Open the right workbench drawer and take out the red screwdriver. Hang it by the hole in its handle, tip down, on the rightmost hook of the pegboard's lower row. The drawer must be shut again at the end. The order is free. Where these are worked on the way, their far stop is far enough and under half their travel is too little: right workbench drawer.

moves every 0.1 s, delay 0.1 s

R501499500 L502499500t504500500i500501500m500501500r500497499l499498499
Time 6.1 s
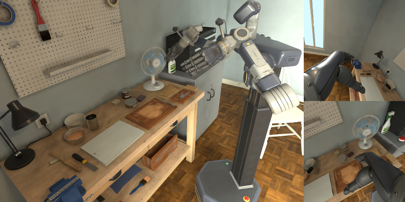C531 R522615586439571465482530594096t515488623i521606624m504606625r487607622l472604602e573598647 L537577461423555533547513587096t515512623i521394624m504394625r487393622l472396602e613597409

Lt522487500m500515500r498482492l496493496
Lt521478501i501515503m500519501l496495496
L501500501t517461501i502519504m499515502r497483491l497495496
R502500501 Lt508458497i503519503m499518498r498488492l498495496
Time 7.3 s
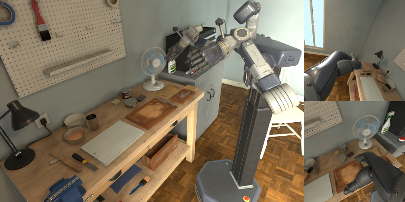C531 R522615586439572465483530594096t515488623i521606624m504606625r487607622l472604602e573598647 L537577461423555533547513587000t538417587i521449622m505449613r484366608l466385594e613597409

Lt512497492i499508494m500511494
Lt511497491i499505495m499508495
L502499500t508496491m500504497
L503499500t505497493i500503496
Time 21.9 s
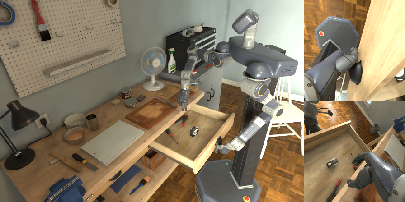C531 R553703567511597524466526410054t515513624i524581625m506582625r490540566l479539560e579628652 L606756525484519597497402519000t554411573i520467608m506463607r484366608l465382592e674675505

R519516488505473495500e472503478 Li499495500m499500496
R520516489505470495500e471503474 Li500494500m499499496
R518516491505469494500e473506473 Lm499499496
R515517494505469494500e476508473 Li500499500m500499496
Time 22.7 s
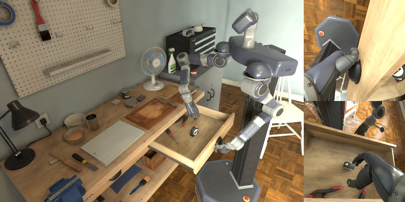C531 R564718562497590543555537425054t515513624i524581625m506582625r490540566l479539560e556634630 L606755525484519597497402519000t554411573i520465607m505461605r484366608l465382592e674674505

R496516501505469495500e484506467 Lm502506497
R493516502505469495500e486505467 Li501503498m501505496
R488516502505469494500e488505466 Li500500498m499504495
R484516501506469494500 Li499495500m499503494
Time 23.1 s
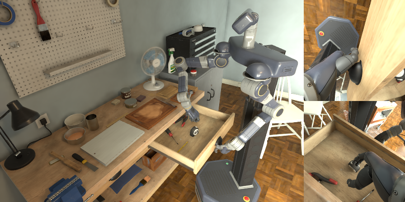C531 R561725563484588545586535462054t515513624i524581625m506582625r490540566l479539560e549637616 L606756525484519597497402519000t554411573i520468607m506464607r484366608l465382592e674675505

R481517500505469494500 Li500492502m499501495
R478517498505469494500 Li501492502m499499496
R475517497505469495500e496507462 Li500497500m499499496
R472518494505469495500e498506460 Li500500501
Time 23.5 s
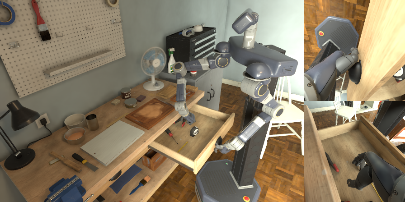C531 R551733563472587541596526510054t515513624i524581625m506582625r490540566l479539560e545641600 L605755525484519597497402519000t554411573i520460608m505462605r484366608l465382592e674675505

R469518491505470495500e502509461 Li499506500m500501496
R469517490505472495500e505511464 Li499508498m501502496
R472516490504475495500e506509468 Li500508498m501504496
R476514490503478496500 Li501508497m502505495
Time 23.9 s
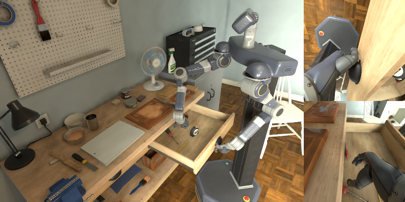C531 R536742560463587533584516552054t515513624i524581625m506582625r490540566l479539560e545645583 L605755525484519597497402519000t554411573i519465608m505461605r484366608l465382592e674674505

R480510490502482497500 Li501506498m502505496
R486508493502487498500e507511489 Li501503497
R491505495501492499500e505510494 Li501498498m501504494
R495503497501495500500e504506498 Li500493501m499503493
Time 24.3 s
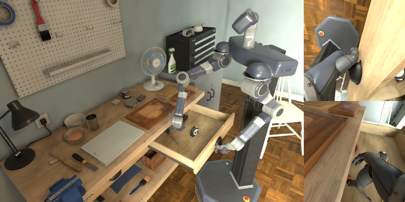C531 R528746556460588527570510571054t515513624i524581625m506582625r490540566l479539560e547649574 L606756525484519597497402519000t554411573i520468607m506463606r484366608l465382592e674675505

Re502503499 Li500492501m499501494
L503499498i500492502m499501495
Lm499501495
Li500499503
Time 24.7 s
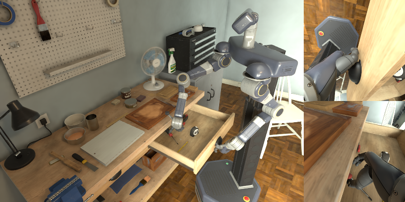C531 R526747556459588526567510573054t515513624i524581625m506582625r490540566l479539560e548651573 L605755525484519597497402519000t554411573i520460607m505462605r484366608l465382592e674675505

R500502501 Li499506500m499502497
R497508502 Li498508499m500503497
R495513504499500500500 Li498508498m501504496
R494516505 Li497508498m502505496
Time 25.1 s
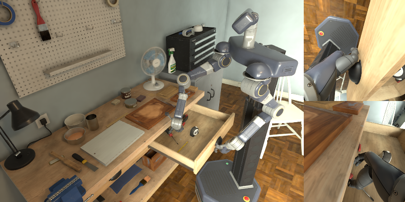C531 R525750556459588526568510573054t515513624i524581625m506582625r490540566l479539560e549652573 L605755525484519597497402519000t554411573i519465607m505462605r484366608l465382592e674675505

R494516505 Li499506498
R494513504 Li500503497m502504495
R497508503 Li502499498m501503495
R499503501 Li502493501m500502494
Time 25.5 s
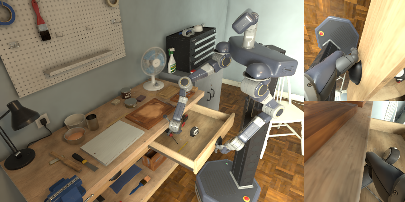C531 R522756559460588525568510573054t515513624i524581625m506582625r490540566l479539560e552657571 L606756525484519597497402519000t554411573i519468607m506463606r484366608l465382592e674675505

Li501492502m499501495
Li500492501m499500495
Li500493502m499501495
Rt500505500i500495500m500495500 Li500498502m499501496
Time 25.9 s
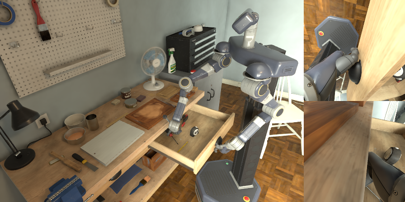C531 R522757559460588525568510573054t515513624i524581625m507581625r490540566l479539560e552658570 L605755525484519597497402519000t554411573i520461607m505462605r484366608l465382592e674675505

Li499503501m499503496
Rt500505500i500495500 Li498508499m500504497
Rt500504500i500495500m500495500 Lm501505497
Rt500503500i500495500 Li499508498m502505497
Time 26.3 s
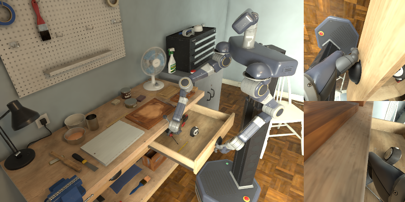C531 R522757559460588525568510573044t515517624i524576625m507577625r490540566l479539560e552658570 L605755525484519597497402519000t554411573i519465607m505462605r484366608l465382592e674675505

Rt500503500i500495500m500496500 Li500507498
Rt500503500i500496500m500496500 Li501504498m502504496
Rt500503500i500496500m500496500 Li502501497m501503494
Rt500503500i500495500m500496500 Li501495500m500501495
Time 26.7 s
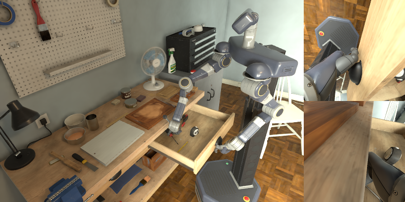C531 R522757559459588525568510573035t515521624i524570625m507572625r490540566l479539560e552658570 L606756525484519597497402519000t554411573i519468608m506463606r484366608l465382592e674675505

Rt499503500i500495500m500496500 Li500492502m499500496
Rt500504500i500495500m500496500 Li500492502m499499496
Rt500499500i500498500m500496500 Li501494501
Ri500501500m500496500 Li501500500m499501496
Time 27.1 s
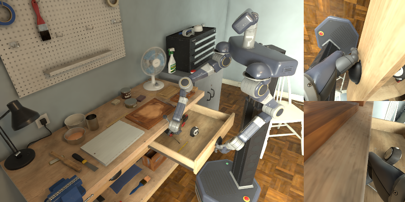C531 R522757559459588525568510573028t515523624i524566626m507567625r490540566l479539560e552658570 L605755525484519597497402519000t554411573i519461608m505461605r484366608l465382592e674675505

Ri500501500m500496500 Li499504500m499502496
Rm500496500 Li498508498m499504496
Rm500496500 Li500508498m500505496
Rm500496500 Li500508498m502506497
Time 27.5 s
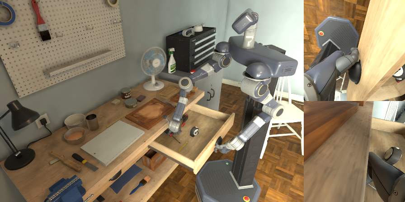C531 R522757559459588525568510573028t515521624i524567626m507562625r490540566l479539560e552658570 L605755525484519597497402519000t554411573i518465607m504462605r484366608l465382592e674675505

Rm500495500
Rm500495500 Li501503498
Rm500495500 Li502499498m502503495
Rt500504499i500497499m499499499r500500499 Li501493501m501501494
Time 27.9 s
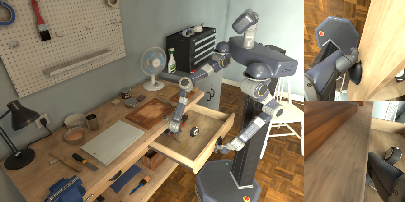C531 R522757559459588525568510573026t515521624i524567626m507557626r490540566l479539560e552658571 L606756525484519597497402519000t554411573i520468608m506464606r484366608l465382592e674675505

Rt500510499i499495499m499498499r500500498l500500498 Li500492502m500500496
Rt501515497i499493498m499497497r500500497l501500497 Li500492502m499499496
Rm500495497r500500497 Li501494502m499500496
R503500499500502500500t500513498i499494499m500492497r500500497l501501497 Li501498500m499501495
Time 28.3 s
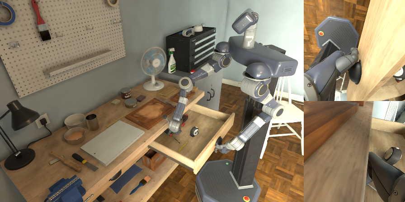C531 R522757559459588525568510573022t515524624i523564625m506558625r490540564l479539558e552658570 L605755525484519597497402519000t554411573i520460608m505461605r484366608l465382592e674675505

R504499498499504500500t500512498m500492497r500500497 Li499503500m499502495
R505499497499508500500r500500497l500500498 Li499508499m499504496
R506500496498513500500r500500497l500500498 Li500508498m500505496
R508500495498516500500 Li500508498m501506497
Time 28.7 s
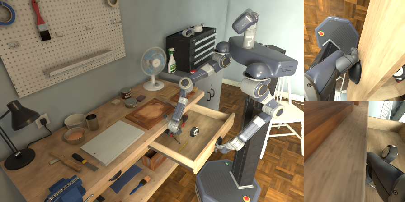C531 R523757558462588528574511566021t515524624i523563625m507558626r490540561l479540555e553659570 L605755525484519597497402519000t554411573i519465607m505462605r484366608l465382592e674675505

R510499494498517500500r500501497l500501498 Li501507498m502506497
R511499494497518499500e502501496 Li501504498m502505496
R511499494497518499500 Li501501498m502504495
R510499494497518500500i500496499r499501498l500501498 Li500496500m501502494
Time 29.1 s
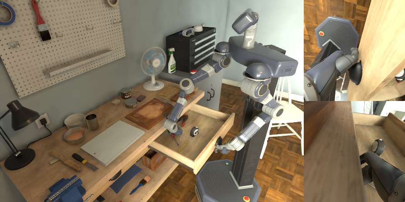C531 R527757556471590534589513543021t515524624i523562625m507558626r491541558l479541553e554660569 L606756525484519597497402519000t554411573i520468608m506464607r484366608l465382592e674675505

R511499494497518500500 Li500492501m500500495
R511499494498518500500 Li500492501m499499496
R511499493498518500500r500502499 Li500492502m499499496
R511499493497518500500 Li500496502m499500496
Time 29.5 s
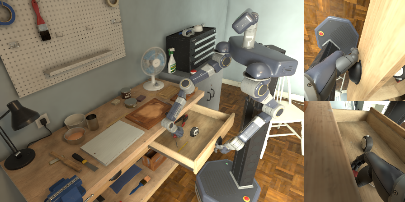C531 R532757553481591538598514517021t514524624i524562625m507558626r490542556l478542551e554661569 L605755525484519597497402519000t554411573i520461607m505461605r484366608l465382592e674675505

R512499493497518500500 Li499501502m499502496
R511499494497518500500 Li499508499m499504496
R511499494498516500500e496499513 Li498508498m500506495
R509499495498513500500e497499510 Li499508498m501507495
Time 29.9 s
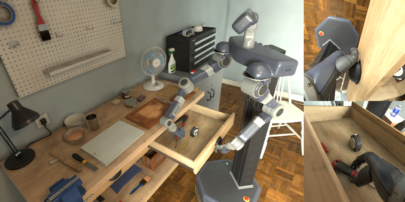C531 R537756550492592538598514488021t514524624i524562625m507558626r490543556l478542551e554662575 L605755525484519597497402519000t554411573i519464608m505462605r484366608l465382592e674674505

R507499496498509500500 Li500507498m502506496
R505499498499505500500t503512498m499491496 Li501505498
Li501502497m502504494
Li501497499m502503493
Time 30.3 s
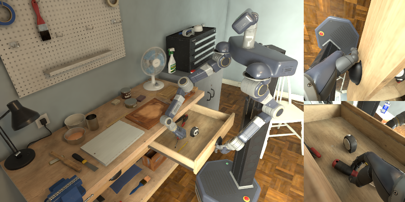C531 R539756548496593537596513477021t514524624i524562625m507558626r490543556l478542551e553662578 L606756525484519597497402519000t554411573i520468608m506464606r484366608l465382592e674675505

Li501492502m500501495
Li500492501m499500495
Li500491502m499500495
Li499493503m499501495
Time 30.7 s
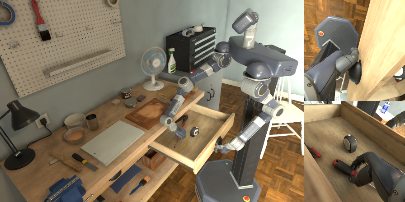C531 R539756548496593537596513477021t515524625i524562625m507558626r490543556l478542551e553662579 L605755525484519597497402519000t554411573i520462607m505462605r484366608l465382592e674674505

R501500501 Li500501502m499502496
Li500508499m499503497
Lm500505497
Li500508498m501505496
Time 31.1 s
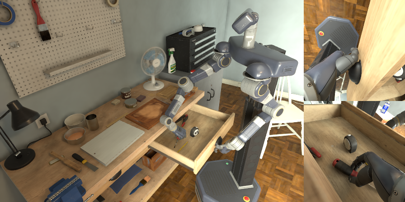C531 R539756548496593537596513477021t515524625i524562625m507558626r490543556l478542551e553662579 L605755525484519597497402519000t554411573i520464607m505461605r484366608l465382592e674674505

Li499507498m502506496
Rt502510498i500498499m499494497 Li498506498m502505495
Rt501503500i500499500m500498499 Li498503498m502504494
Rt500499500i500501500m500501500 Li499499498m501503493
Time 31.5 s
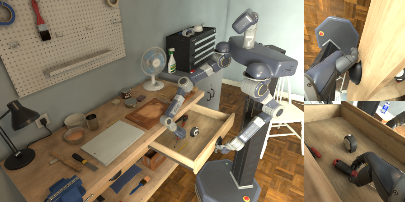C531 R539756548496593537596513477021t515524625i524562625m506558626r490543556l478542551e553662579 L606756525484519597497402519000t554411573i519468608m506463606r484366608l465382592e674675505

R502500500t500498500i500502500m500502500 Li501494500m500501494
Rt500497500i500504500m500503500 Li502492502m499500495
Rt500496500i500505500m500505500 Li502492501
Rt500490499i500512500m500518499r500498504l500498504 Li500495502m499501497
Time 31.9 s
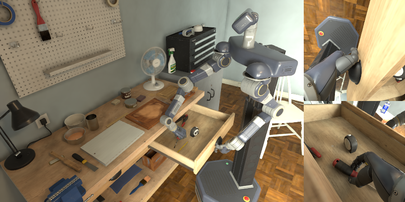C531 R539757548496593537596513477027t514521625i524565625m507560626r490543556l478542551e553662579 L606755525484519597497402519000t554411573i521463606m505462605r484366608l465382592e674675505

Rt501493499i500512500m500518499l500499503 Li499497503m499502496
Rt501497499m500513499r500498507l501498506 Li499503502m499504497
R501499500t500501500m500506500r500500504l500500503 Li499507499m499506496
R501499501500501500500r500500503l500500503 Li498508498m501506496
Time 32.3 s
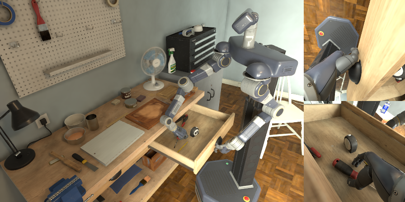C531 R539757548496593537596513477048t515514624i524577625m507577625r490541561l478540556e553662579 L605755525484519597497402519000t554411573i520463608m505462606r484366608l465382592e674674505

R502499505499502501500r500500502l500500502 Li497508498m502506495
R503499509498503503500r500500502 Lm502505494
R504499514498504505500r500500502 Li499502498m502504493
R505499517498505505500r500500502l501500501 Li501498499m502502494
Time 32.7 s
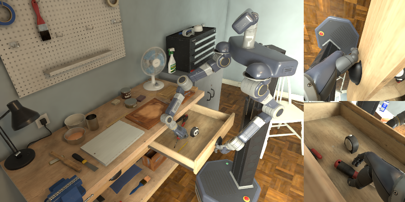C531 R540756551495593535595516473048t515515624i524578625m507579625r490541564l478540558e552661584 L606756525484519597497402519000t554411573i518469608m506463606r484366608l465382592e674675505

R505500515498504504500m499501501 Li502492502m501501495
R504500510498503503500r500499501 Li502492502m499500495
R503500505l500499501 Li501492501
Rm500502501
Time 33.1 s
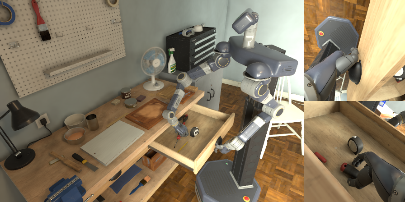C531 R541756557491594533592520467048t515515624i524578625m506578625r490541566l479540559e553661597 L606755525484519597497402519000t554411573i520463607m506462605r484366608l465382592e674675505

R501500500 Li500497502m499503496
Li499502502m499504496
Rt500504500i500496500m501497500 Li499508499m499506497
Rt500505500i500495500m501496500 Li499508498m499506496
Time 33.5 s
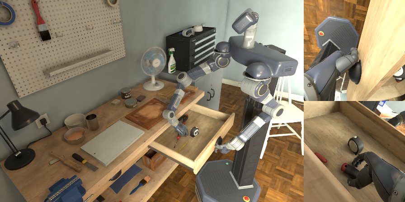C531 R541756557491594533592520467048t515515624i524578625m506578625r490540566l479539560e553661598 L605755525484519597497402519000t554411573i521462607m505462605r484366608l465382592e674674505

Rm501495500 Li498508498m501506496
Rt500504500i500496500m500495500 Lm502505495
Rt500504500i500496500m500495500 Li498503499m502504494
Rt500504500m500495500 Li499499499m502502494
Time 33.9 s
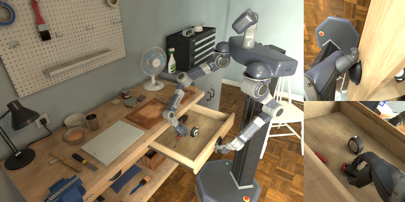C531 R541756557491594533592520467037t515520624i524572625m507572625r490540566l479539560e553661598 L606756525484519597497402519000t554411573i519468607m506464606r484366608l465382592e674675505

Rt500504500i500496500m500495500 Li500496500m501500495
Rt500504500i500496500m500495500 Li502492502m500499496
Rt500504500m500495500 Li502492502m499500496
Rt500501500i500501500m500499500 Li501493501
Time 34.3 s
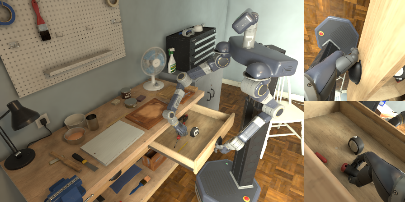C531 R541756557491594533592520467030t515523625i524568625m507567626r490540566l479539560e553661598 L606755525484519597497402519000t554411573i520464607m506461605r484366608l465382592e674675505

Rt502518496i499494499m499493497r500500499l500501499 Li500495502m499502496
Rt504534488i498486496m499485493r500500497l501500497 Li499499503m499504496
R501498500t505543480i497479493m499479490 Li499506500m499505497
R501492500r500500497l501501497 Li498508499m500506497
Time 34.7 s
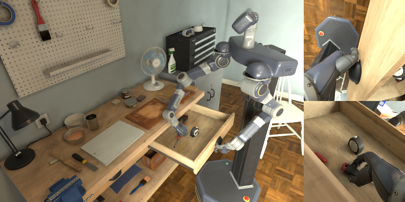C531 R541756557491594533592520467026t515526624i523568625m506566625r490540564l479539558e553661598 L606755525484519597497402519000t554411573i520460608m505462605r484366608l465382592e674674505

R501485500t504542481i498477492m499477490r500500497l501500497e494490505 Li499508498m501506496
R501478500t504541481m498477489 Li501505498m502505495
R501473500r500500497l500500498 Li501502498m502504494
R501468499 Li501499498m502502493
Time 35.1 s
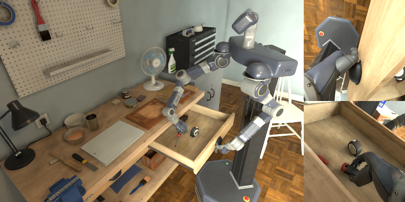C531 R541749557491594533592520467025t514527624i525567625m506567626r490540561l479539555e551657600 L606756525484519597497402519000t554411573i519467607m506464606r484366608l465382592e674675505

R501466499t507542480r500501497l500500498 Li501497499m501501495
R501472500e495485508 Li501495500m500500496
R502482500i496478492l500501498e496489504 Li500495501m499500496
R502491499r499501498 Li500496502
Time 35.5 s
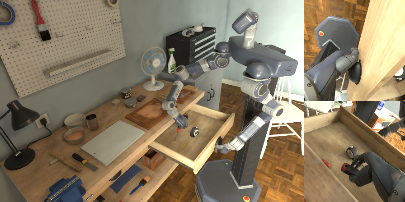C531 R541736557491594533592520467025t514526624i525567625m504566625r491541558l479539553e549651606 L606755525484519597497402519000t554411573i521464606m506462605r484366608l465382592e674675505

Li499499503m499502497
R501499499 Li499503502m499503498
Rr500502499l500501499 Li498507499m499504498
Li498508498m499505498
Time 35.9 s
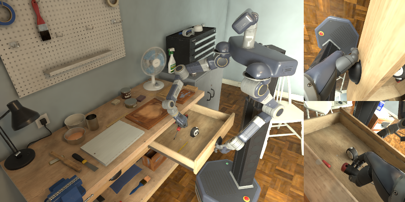C531 R541735557491594533592520467025t514526624i523567625m503566625r490541557l478541552e549649606 L605755525484519597497402519000t554411573i519464608m505462605r484366608l465382592e674675505

Li499506498m500505497
R501497499501501501500 L500500501i501504497m502504496
R502493499502503503500 L494499505i501501497m502503495
R503487499503506505500 L487498509i502496500m502501495
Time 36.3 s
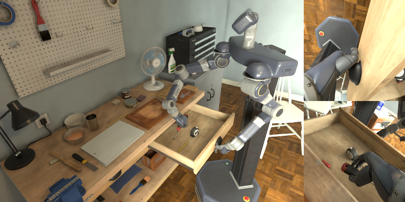C531 R541734557491594534592521467025t514526624i523567625m503566625r490543556l478542551e549649606 L605756525485519597497402519000t554411573i519469606m505465605r484366608l465382592e674675505

R502482499504509507500 L480498513i501492502m501498497
R500477499505513509500 L475498515i501491503m500495499
R499472499506517511500e495478508 L474499514i500489507m499494503
R499467499507519512500e495474508 L471499516i500490509m498493506
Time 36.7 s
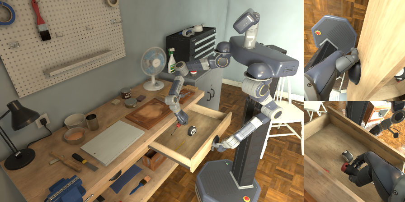C531 R542725556486589543582535454025t514526624i523567625m503566625r490543556l478542551e548644609 L600756530485519597497402518000t554411573i521465602m507462602r484366608l465382592e671677504

R497464501508521514500t505542480e496472508 L467500521i499494507m499496507
R495462503507523515500e497470508 L463500525i499498505m500501504
R493462504506524515500 L461500527i499500503m500504499
R490463506505525515500 L460499528i498503502m500505497
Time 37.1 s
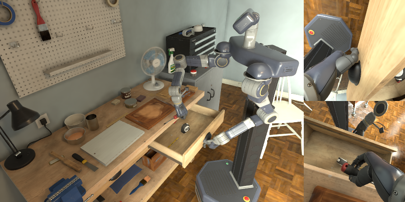C531 R540709557485580558554556437025t514526624i523567625m503566625r490543556l478542551e546632613 L587756540484519597497402518000t554411573i520464604m505458609r484366608l465382592e665682503

R489464507504525514500 L460498528500498500500i499503501m500503497
R488465508504524514500e502471506 L461497528500497501500i501503501
R487466509503524515500 L462497528500496501500i502500504
R486466510502525515500 L461497528501494501500i502496506
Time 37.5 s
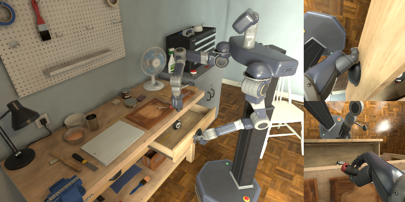C531 R535693561492573568514568428025t514526624i523567625m503566625r490543556l478542551e547619617 L572756552482519597496402518000t554411573i519469604m505462606r484366608l465382592e654689498

R485467512501525515500 L461497527501492501500i501491509
R484469512500523514500e508475508 L464498524500492500500i500488509e452516453
R485473512500521512500 L469500520500492500500i500488508m500501499e437512440
R486475510500519512500 L471501518500493500500e430502450
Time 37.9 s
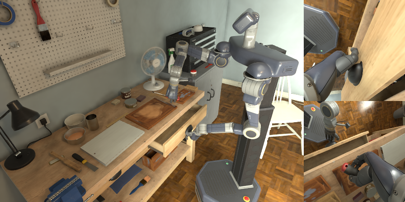C531 R529678567502571570472568432025t514526624i523567625m503566625r490543556l478542551e550608621 L557756564471517594495401517000t554411573i520466607m505462606r484366608l465382592e637695485

R485474511499520513500 L469500520501492500500i500489507m500501499e429493473
R483472514498522514500 L464497525502491501500i500489507m500501498
R481472517497523514500e508496512 L464496524501492501500i501489508m500500499
R480472517496523515500e506505513 L467496523501493500500i501491508m500500501e464492519
